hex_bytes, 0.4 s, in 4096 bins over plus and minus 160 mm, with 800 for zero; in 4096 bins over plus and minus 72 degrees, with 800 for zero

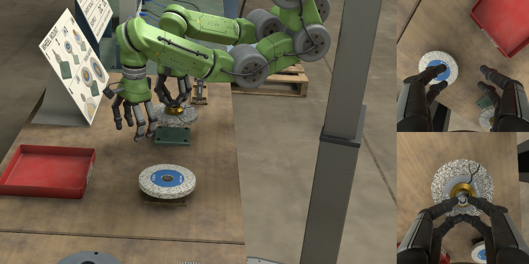R -37 762 1691, 1 100 0, 94 -1 -34, 15, tips 19 -14 147, 18 16 147, -18 5 143, -18 -6 143. L -128 724 1418, 0 100 0, -66 0 75, 62, tips 18 39 147, 18 -39 147, -18 -39 147, -18 39 147. Base. Camera 895, 3 45 89, 100 -6 0

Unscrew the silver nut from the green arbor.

84C8AC7FD804804294FED8027E481480080C8018008258158007E680F8057FF80380080080081A800800800800800800800800800800800800800800800
